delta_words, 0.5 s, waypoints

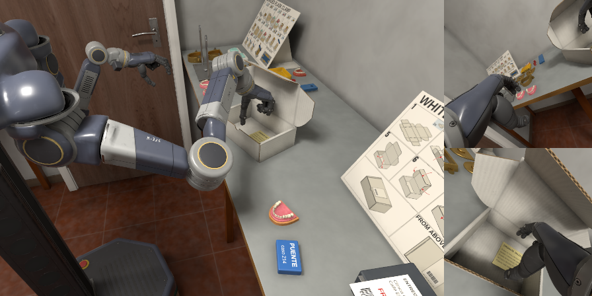R 94 506 801, 1 100 0, 83 0 56, 85, tips 15 -3 124, 24 97 125, 7 98 125, -10 40 65, -22 39 59. L -255 464 1036, 42 88 22, -78 47 -41, 60, tips 15 -10 124, 24 -84 125, 6 -85 125, -10 -40 66, -21 -39 59. Base. Camera 598, -2 62 78, 100 3 0

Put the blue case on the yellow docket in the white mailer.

R left 73 up 35 near 49 tipaway 0 close 1t500500500i500500500m499499500r500500501l500500500 L right 0 tipaway 0 open 1t500500500i500500500m500500500r500500500l500500500 B500500500
